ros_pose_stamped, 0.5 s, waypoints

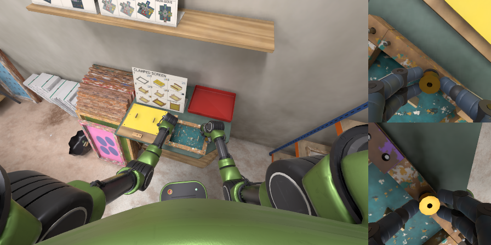R 447 -195 54, -15 -12 -98, -79 -58 20, 20, tips 0 -21 146, 12 18 147, -12 16 146. L 544 57 53, -8 -2 -100, 97 23 -8, 19, tips 0 20 146, 12 -17 147, -12 -16 147. Base. Head -5 62. Camera 98 -6 987, 47 -4 -88, -8 -100 0
right_pose: {position: {x: 0.4470, y: -0.1951, z: 0.0539}, orientation: {x: 0.889, y: -0.447, z: -0.042, w: 0.089}}
right_gripper: {position: 0.0205}
right_thumb: {thumb_x: 0.0000, thumb_y: -0.0209, thumb_z: 0.1457}
right_index: {index_x: 0.0115, index_y: 0.0178, index_z: 0.1466}
right_middle: {middle_x: -0.0115, middle_y: 0.0155, middle_z: 0.1465}
left_pose: {position: {x: 0.5441, y: 0.0569, z: 0.0525}, orientation: {x: -0.618, y: -0.785, z: 0.031, w: 0.024}}
left_gripper: {position: 0.0192}
left_thumb: {thumb_x: 0.0000, thumb_y: 0.0201, thumb_z: 0.1460}
left_index: {index_x: 0.0115, index_y: -0.0166, index_z: 0.1468}
left_middle: {middle_x: -0.0115, middle_y: -0.0160, middle_z: 0.1466}
base: {forward: 0.0000, left: 0.0000, turn_left: 0.000}
head: {pan: -0.081, tilt: 1.079}

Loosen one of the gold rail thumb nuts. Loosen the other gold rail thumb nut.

right_pose: {position: {x: 0.4450, y: -0.1956, z: 0.0544}, orientation: {x: 0.990, y: 0.105, z: 0.013, w: 0.096}}
right_gripper: {position: 0.0002}
right_thumb: {thumb_x: 0.0000, thumb_y: 0.0009, thumb_z: 0.1365}
right_index: {index_x: 0.0115, index_y: 0.0010, index_z: 0.1404}
right_middle: {middle_x: -0.0115, middle_y: 0.0011, middle_z: 0.1402}
left_pose: {position: {x: 0.5438, y: 0.0585, z: 0.0527}, orientation: {x: -0.097, y: -0.995, z: 0.035, w: 0.005}}
left_gripper: {position: 0.0005}
left_thumb: {thumb_x: 0.0000, thumb_y: 0.0036, thumb_z: 0.1392}
left_index: {index_x: 0.0115, index_y: -0.0036, index_z: 0.1415}
left_middle: {middle_x: -0.0115, middle_y: -0.0055, middle_z: 0.1421}
base: {forward: -0.0001, left: 0.0000, turn_left: 0.000}
